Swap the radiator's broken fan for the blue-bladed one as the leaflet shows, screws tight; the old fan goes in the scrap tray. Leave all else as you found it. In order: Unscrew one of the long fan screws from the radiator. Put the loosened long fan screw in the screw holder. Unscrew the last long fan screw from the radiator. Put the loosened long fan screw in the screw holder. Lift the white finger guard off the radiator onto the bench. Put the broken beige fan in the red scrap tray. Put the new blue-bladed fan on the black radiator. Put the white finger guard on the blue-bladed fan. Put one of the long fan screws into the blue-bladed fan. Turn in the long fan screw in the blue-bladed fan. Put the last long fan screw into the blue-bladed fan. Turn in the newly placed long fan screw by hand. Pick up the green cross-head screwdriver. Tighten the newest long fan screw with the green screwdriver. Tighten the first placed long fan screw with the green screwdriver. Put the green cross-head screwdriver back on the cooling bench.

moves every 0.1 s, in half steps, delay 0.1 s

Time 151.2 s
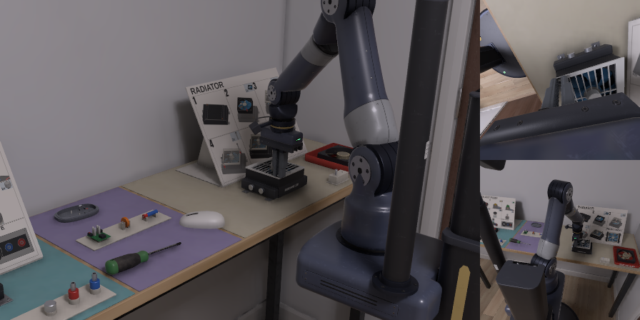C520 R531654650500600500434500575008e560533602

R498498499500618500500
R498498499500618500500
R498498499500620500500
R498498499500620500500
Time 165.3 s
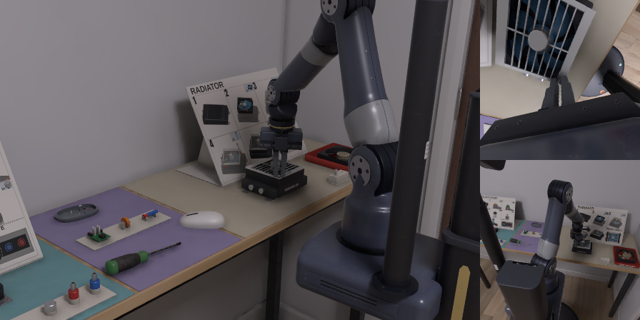C520 R531654650500600500599500485008e560533602

R500498500500620500500
R500498500500618500500
R500498500500620500500
R500498500500618500500
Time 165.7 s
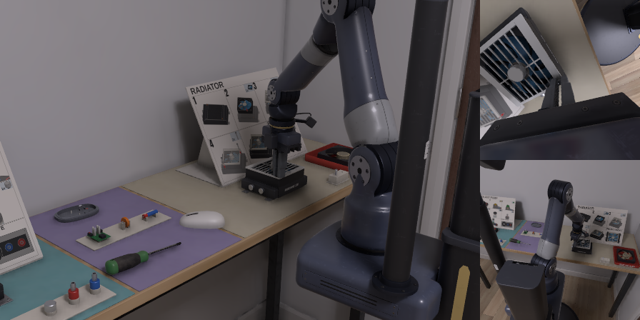C520 R531654650500600499549500413008e560533602

R500498500501618498500
R500498500501620498500
R500498500500620500500
R500498500500612500510
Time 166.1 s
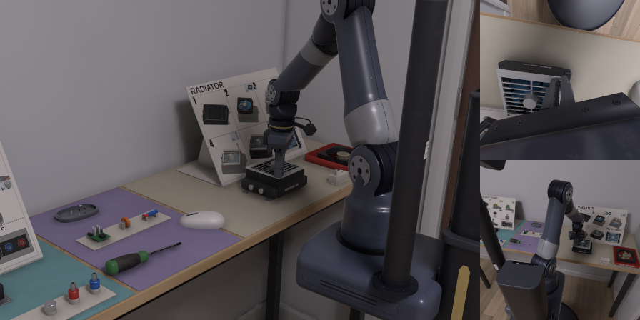C520 R531654650500600500463500407008e560533602

R500498500500570500508
hold
hold
hold
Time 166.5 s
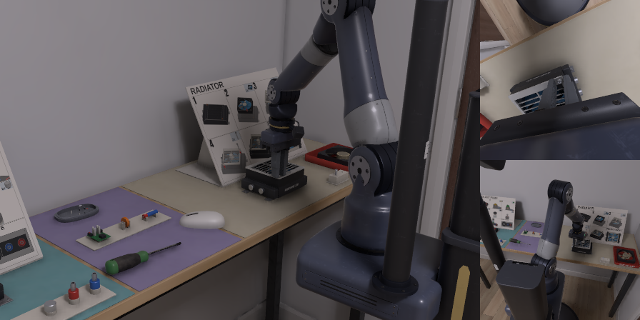C520 R531654650500600500428499430016e560533602

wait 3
R501500498
hold
hold
R501488498
R505476503500494500503
R526472519502456501500
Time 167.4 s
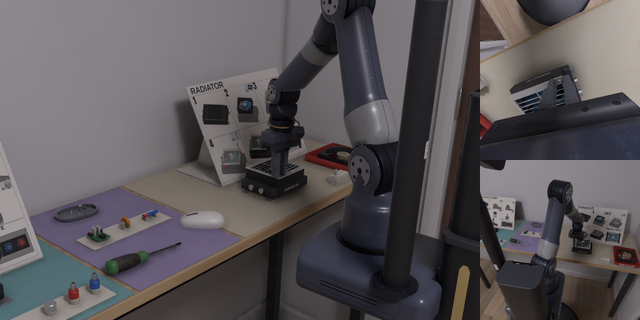C520 R531653650500600500428499430016e560533601

R552476538500416500500
R568484553500396500500
R577494558500392500500
R582498561500392500500
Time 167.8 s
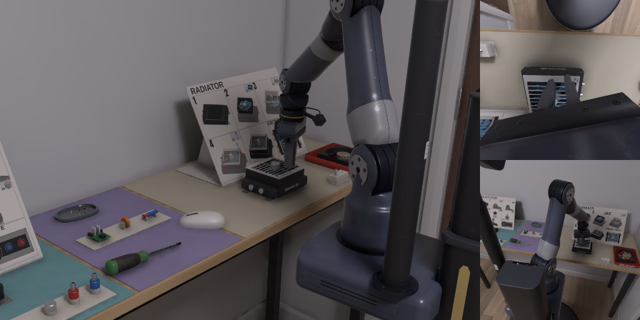C520 R540648657500600500472500404019e565532601

R582500561500394500500
R582500561502392501500
R580502560502390501500
R575508557501390498500
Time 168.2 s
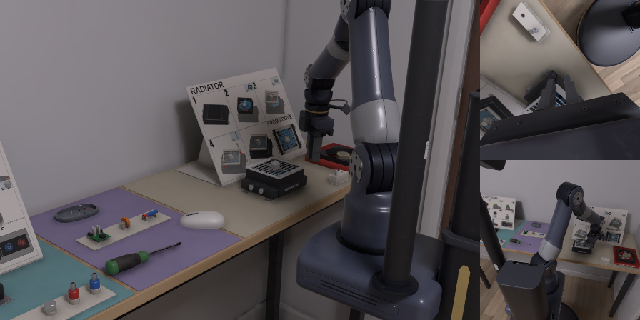C520 R558648670499600500550500413019e571534609

R567516552501392498500
R554534539500394500500
R539548527500398500500
R519542515503436499500
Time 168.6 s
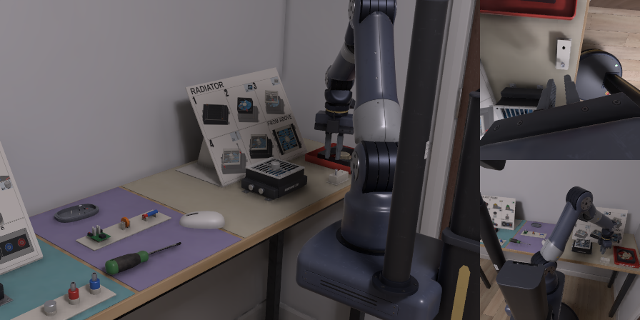C520 R573652681499600499597500475019e577539618

R505524503503478499500
hold
R501502498500500500500
hold
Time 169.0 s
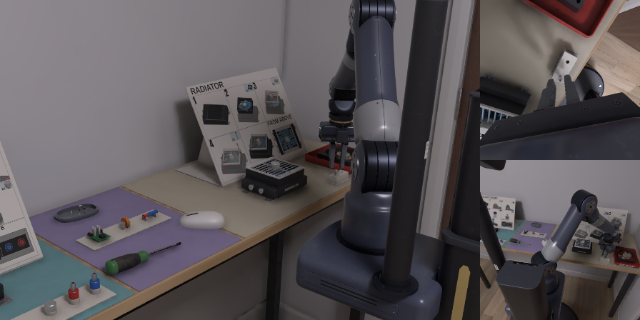C520 R575659683500600500600500504019e578542622

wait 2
R498504499
R498508499
R499508497
R501506498
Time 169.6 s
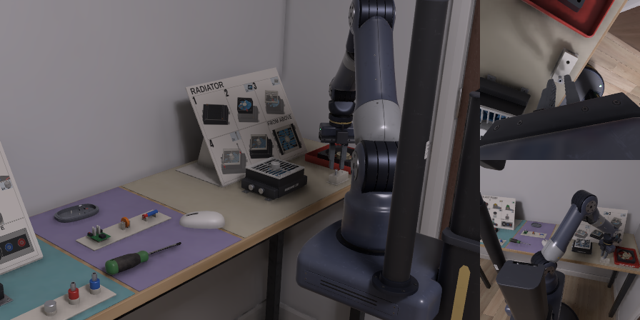C520 R575660683500600500600500504019e578543623

R500506500
R500506500
hold
hold
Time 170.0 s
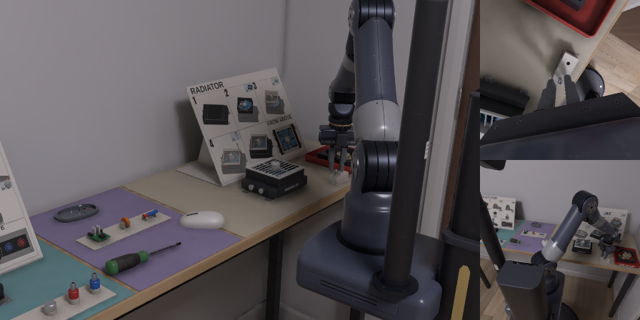C520 R575661683500600500600500504019e578543624

hold
R501500498500500500481
hold
hold
hold
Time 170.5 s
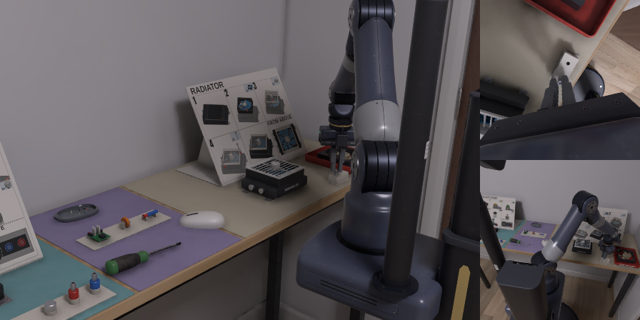C520 R575661683500600500600500504009e578543624

hold
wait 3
R498476499
R498450499500492500500
R498434499500454500500
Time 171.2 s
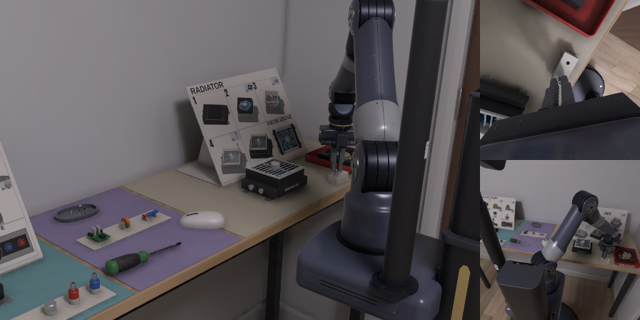C520 R575660683500600500600500504008e578543623

R496432500500414500500
R487438501500396500500
R476448501500392500500
R461460501500392500500
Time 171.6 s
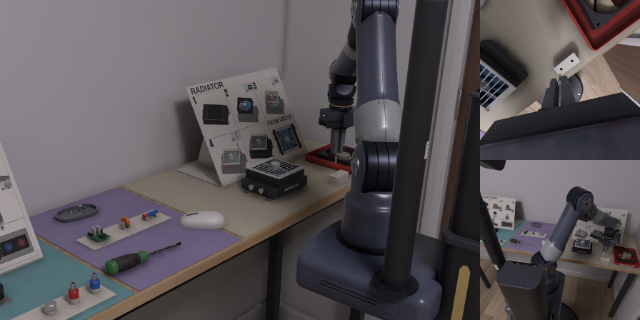C520 R574646683500600500584500554008e578538615

R450470504500390500500
R438486504500392500500
R431496504500392500500
R426498505499392502500
